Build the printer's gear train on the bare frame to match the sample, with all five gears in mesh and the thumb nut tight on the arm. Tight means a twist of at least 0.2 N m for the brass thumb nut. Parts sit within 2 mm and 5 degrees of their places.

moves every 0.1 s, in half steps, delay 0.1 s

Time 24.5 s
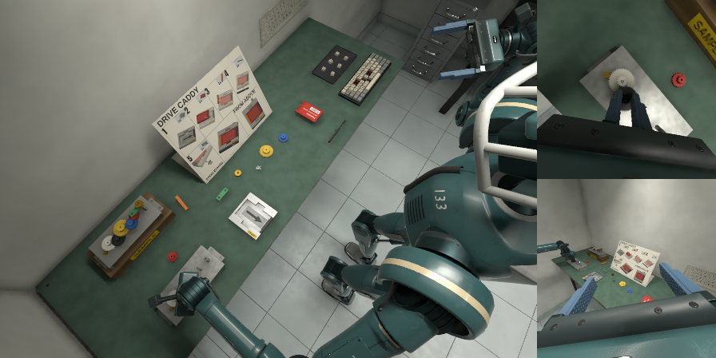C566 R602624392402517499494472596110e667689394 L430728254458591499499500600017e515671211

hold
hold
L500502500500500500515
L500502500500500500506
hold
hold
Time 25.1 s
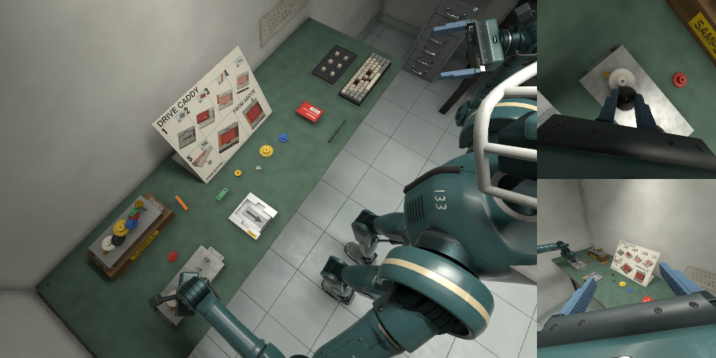C566 R602624392402517499494472596110e667689394 L430728254458591499499500600023e515672211

hold
hold
L500492500
L500480500
L502456504
L505430509
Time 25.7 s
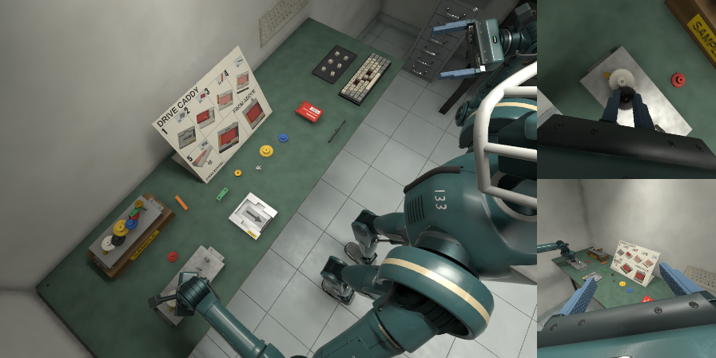C566 R602624392402517499494472596110e667689394 L430725254457591499499500600023e514670210

L514422530500506500519e493486499
L530436561500516500500
L545466588500522500500
L550492600500524500500
L550508603500524500500
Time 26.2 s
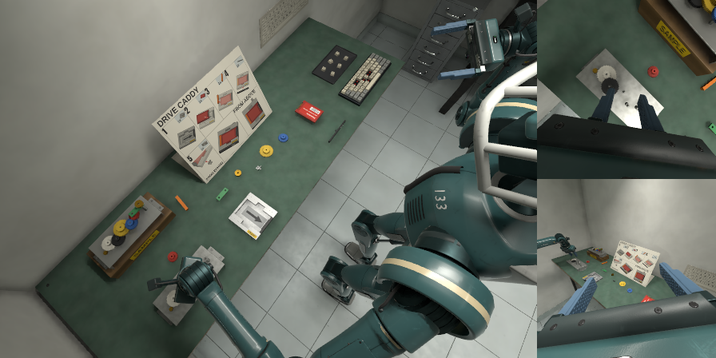C566 R602624392402517499494472596110e667689394 L437711268457590504511500599042e512670213

L550512603502522501500
L552512604503522500500
L553512605503524500500
L553512605500524500500
L553512603500524500500
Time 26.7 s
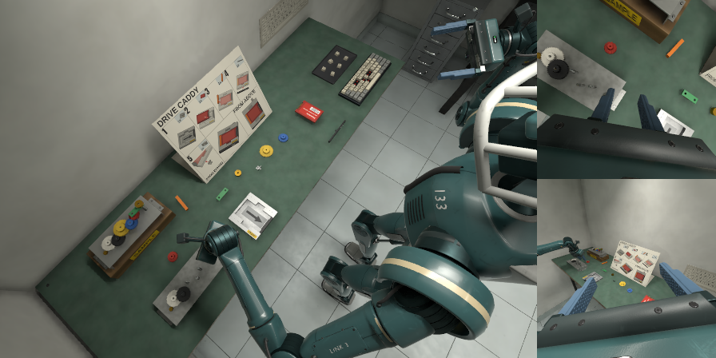C566 R602624392402517499494472596110e667689394 L451714295459590514531499595042e510677225

L553512605502524501500
L550512603502522501500
L552512601500522500500
L553512603500524500500
L553512603502524501500
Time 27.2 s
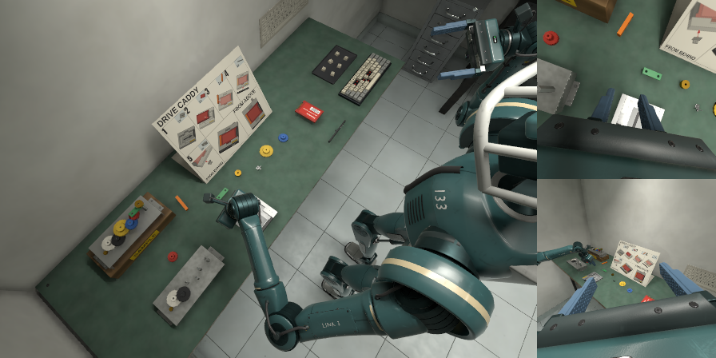C566 R602624392402517499494472596110e667689394 L464717322462590522550500586042e509683243

L555512604502524501500
L553510603502522501500
L555510604502522501500
L555510604502524501500
L553512603500524500500e520504580
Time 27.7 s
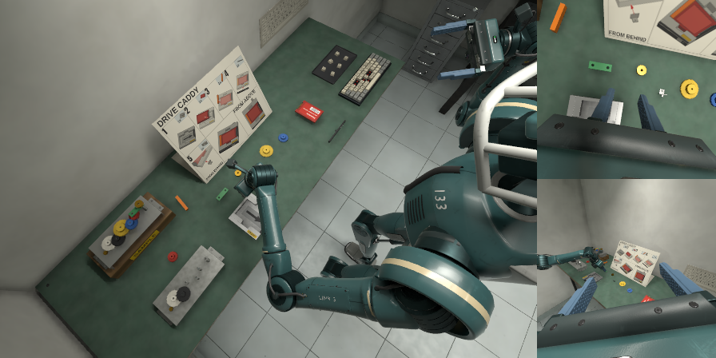C566 R602624392402517499494472596110e667689394 L479720353468589531569500572042e511685263

L554514601500524500500
L555514604502526501500
L551516596502524501500
L549522592503520500500
L539522573503516500500e519482556
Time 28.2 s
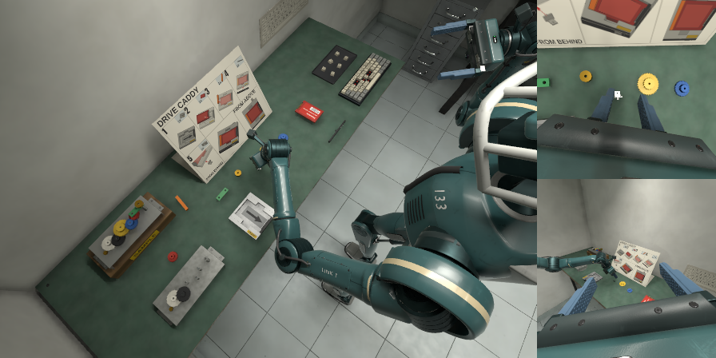C566 R602624392402517499494472596110e667689394 L492724378475589538583500556042e517683284

L526520547502512501500e509482536
L511512524e503488518
L505508509
hold
hold
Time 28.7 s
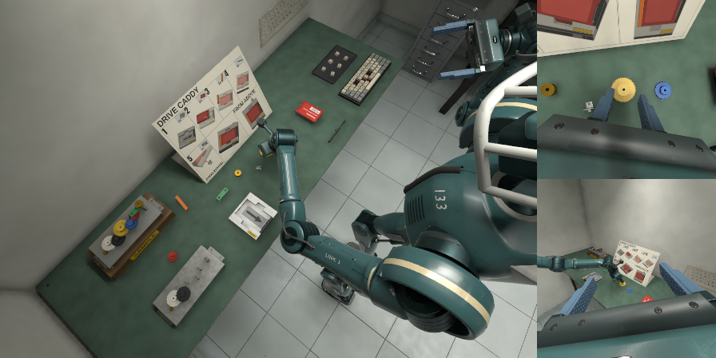C566 R602624392402517499494472596110e667689394 L496727385476589540585500552042e519681289

hold
hold
L495510503500500500497
L490522510
L486532514498500499507
L486538514
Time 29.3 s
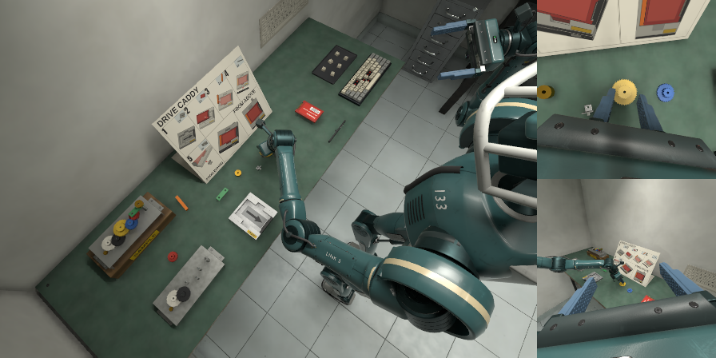C566 R602624392402517499494472596110e667689394 L494731387477589539585500552039e520680291

L490536510
L497526503
L500514500
hold
hold
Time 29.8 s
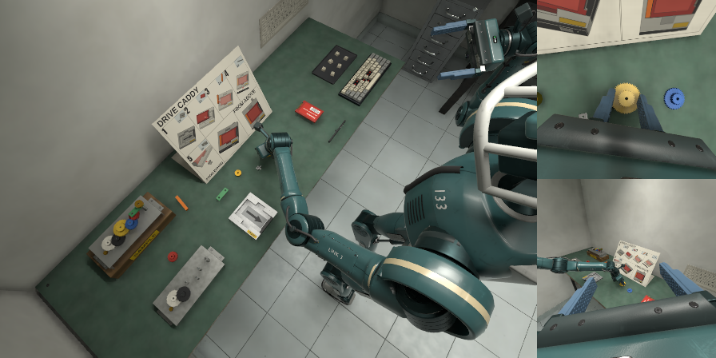C566 R602624392402517499494472596110e667689394 L493737388477589539585500552039e522681294

L500500500500500500479
hold
hold
hold
hold
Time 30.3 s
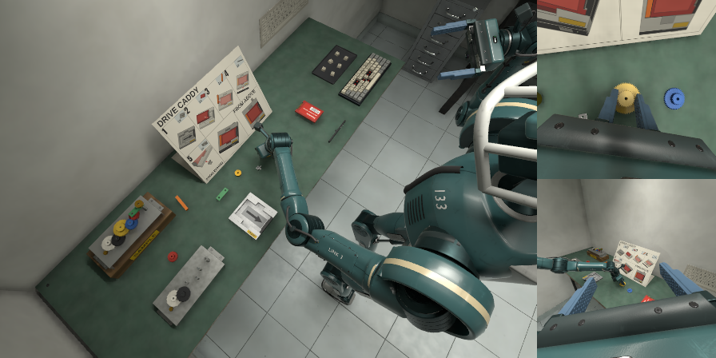C566 R602624392402517499494472596110e667689394 L493737388477589539585500552029e522681294

hold
R492504509494500501460 L500488500
R481508523487502500460 L498472499
R467516540476504498460 L495446491
R457522553468504498460 L488432477500498500500
R449528556463504498460 L472440449500490500500
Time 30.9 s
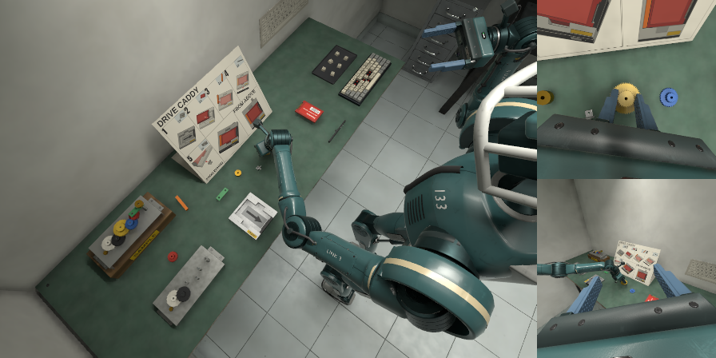C566 R595628401402518497495491599077e668690393 L491725385476589539585500553029e518679290

R445532555461506497460 L458460422500482500500
R437540555465506492461 L452478404500478500500
R430548554468506489500 L450486400500478500500
R424556549469506488500 L449490401498478499500
R416564543467506486500 L447488397498478499500e482508421
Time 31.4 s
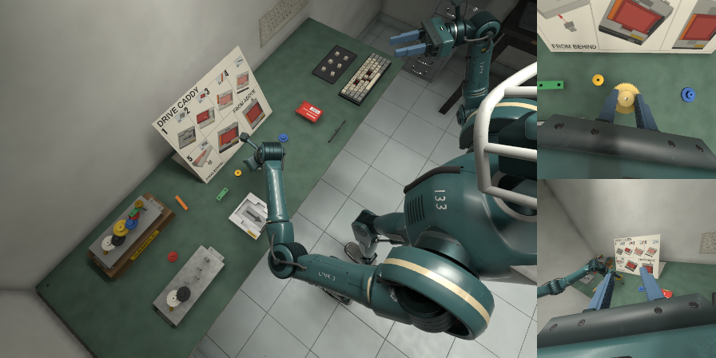C566 R577640415403525494500522598034e667688395 L479720360469589534573500568029e509681270

R414570530471506482500 L448488399500478500500
R415574521474506479500 L450490400499478502500
R416576514478504477500 L449488401499478502500
R414580507481504476500 L449486401500478500500
R416580499483506476500e444498521 L450488400498480499500
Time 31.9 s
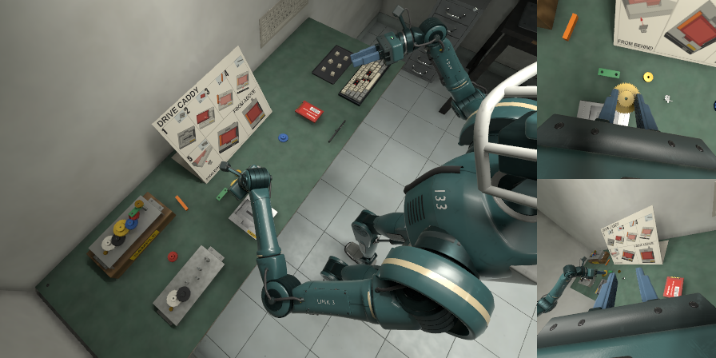C566 R556657419409540491509540591034e660683403 L467717336463589528560500580029e507681249

R421582492487506474500e433504515 L450488400498480499500
R422584485490504471500 L448486399500478500500
R426584481493504471500 L450486400500478500500
R429586476496504471500 L452488401500480500500
R432590473498504470500 L450486400500480500500
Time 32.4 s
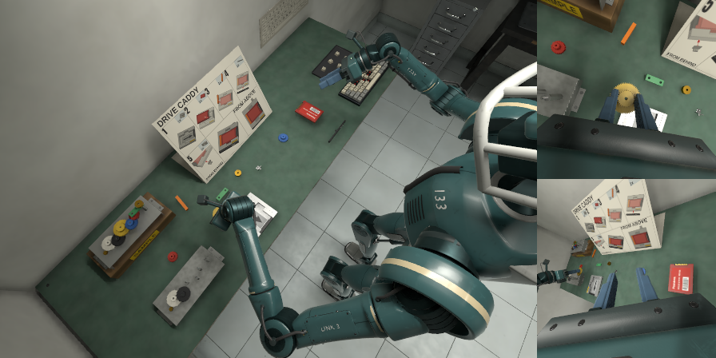C566 R536679415421561490523544587034e642684405 L455713310459589520544500590029e507676231

R436590468504502470500 L450486400500478500500
R441590468510502469500 L452488401500478500500
R447594467512502469500 L450488400500478500500
R456594469514502473500 L452490401500478500500
R463592472519502474500 L452496401499476502500
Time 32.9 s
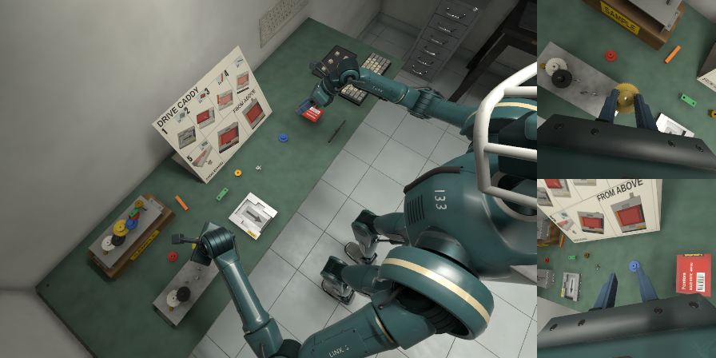C566 R520706406442581498536528589034e624686401 L441710281455589511523500597029e509668216

R468590479526502475500 L453508402499476502500
R471590482527502476500 L457528413500478500500
R475586483526502477500 L466544431500482500500
R483566486518500484500 L480540455500488500500
R491538492512500492500 L491526477500494500500
